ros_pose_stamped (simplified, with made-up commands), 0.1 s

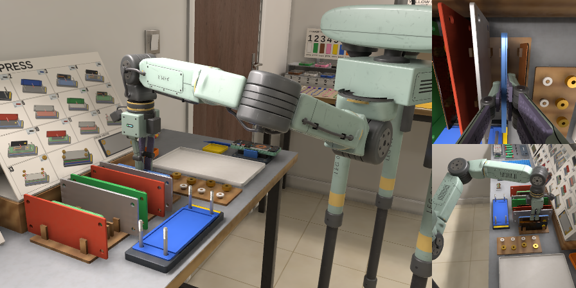R 650 -307 930, 1 0 -100, -87 -49 -1, 7. Base. Camera 1034 572 1306, -54 -78 -31, -83 56 3
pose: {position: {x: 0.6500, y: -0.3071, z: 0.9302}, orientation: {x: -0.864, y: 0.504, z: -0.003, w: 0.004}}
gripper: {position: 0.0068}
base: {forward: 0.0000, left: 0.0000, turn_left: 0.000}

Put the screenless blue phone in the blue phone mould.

pose: {position: {x: 0.6487, y: -0.3078, z: 0.9332}, orientation: {x: -0.863, y: 0.505, z: 0.000, w: -0.001}}
gripper: {position: 0.0000}
